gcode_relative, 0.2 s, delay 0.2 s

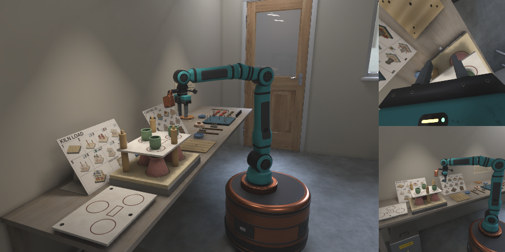R 585 191 276, 0 0 -100, -63 78 0, 48. Base. Camera 533 1759 648, 1 -96 -27, -100 0 -3

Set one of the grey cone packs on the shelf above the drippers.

G91 G1 X-15.5 Y-44.9 Z-8.6 A0.1 B0.0 C-5.7 S47.8
